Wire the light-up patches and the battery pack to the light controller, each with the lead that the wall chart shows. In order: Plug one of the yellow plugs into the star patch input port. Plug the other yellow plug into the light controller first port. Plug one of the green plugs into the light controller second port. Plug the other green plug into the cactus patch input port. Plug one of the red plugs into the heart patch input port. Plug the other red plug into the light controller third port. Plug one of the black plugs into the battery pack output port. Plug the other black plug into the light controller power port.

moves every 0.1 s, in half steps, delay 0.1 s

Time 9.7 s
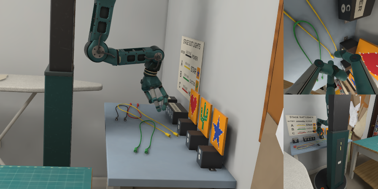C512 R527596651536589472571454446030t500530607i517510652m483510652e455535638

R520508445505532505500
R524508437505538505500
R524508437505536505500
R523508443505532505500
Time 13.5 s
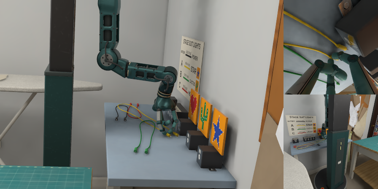C512 R534615630515594468540465416019t500529607i511506650m490506650e468543642

hold
Rt500500497
hold
hold
R500490500
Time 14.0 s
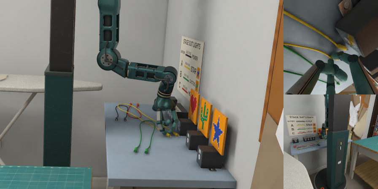C512 R534615630515594468540465416019t500529604i511506650m490506650e468543642

R501478496
R499466482498492500500
R499462461498482500500
R500470435498468500500
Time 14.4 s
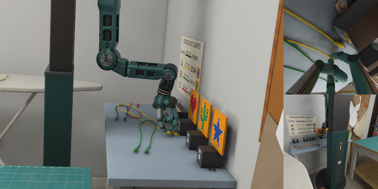C512 R534611628516593468542464417019t500529604i511506650m490506650e468543643

R502482413496458499500
R501492398496450499500
R500496392496448499500
R500498388496446499500
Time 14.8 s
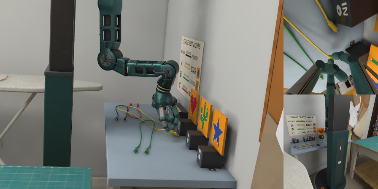C512 R535606611526593473564462433019t500529604i511506650m490506650e471543641

R501498386498446500500
R501498386498446502500
R503498387498446502500
R504498393499448504500
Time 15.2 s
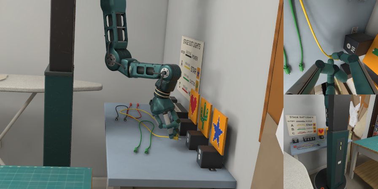C512 R535606587536592485584461463019t500529604i511506650m490506649e480542632

R505496399499452504500
R508496412497458504500
R512498425497464504500
R520498445497472504500
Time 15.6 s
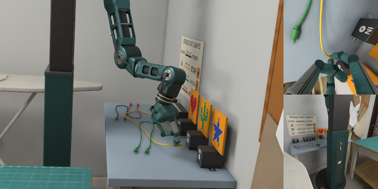C512 R536605566537593499593463495019t500529604i511506650m490506649e490536617

R525498462498480502500
R524500480
R520500491500496500500
R513500498
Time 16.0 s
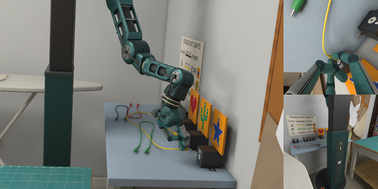C512 R541605558536593504593464510019t500529604i511506650m490506649e496530607

hold
hold
hold
hold
hold
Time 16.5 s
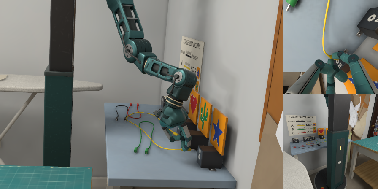C512 R543605557536593505593464511019t500529604i511506650m490506649e498529606

hold
R500506502e500508502
R500516502e500516502
R500518500e500518502
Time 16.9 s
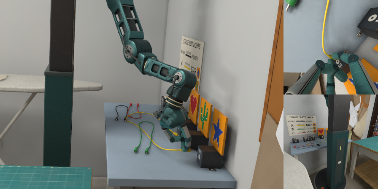C512 R543606558536593504593464511019t500529604i511506650m490506649e498530606

hold
hold
hold
hold
hold
